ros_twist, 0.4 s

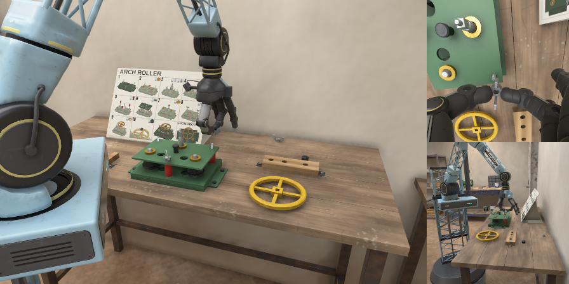R 495 374 134, 1 -1 -100, 71 71 0, 11, tips 0 -20 159, 30 95 176, 0 14 160, -30 95 176. Base. Camera 244 -537 510, 24 88 -40, 96 -27 -1

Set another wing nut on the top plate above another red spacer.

twist: {linear: {x: -0.004, y: 0.002, z: -0.011}, angular: {x: 0.00, y: 0.00, z: 0.00}}
gripper: {position: 0.000}
thumb: {thumb_x: 0.000, thumb_y: 0.000, thumb_z: 0.000}
index: {index_x: 0.000, index_y: 0.000, index_z: 0.000}
middle: {middle_x: 0.000, middle_y: 0.000, middle_z: 0.000}
ring: {ring_x: 0.000, ring_y: 0.000, ring_z: 0.000}
cmd_vel: {linear: {x: 0.000, y: 0.000}, angular: {z: 0.000}}
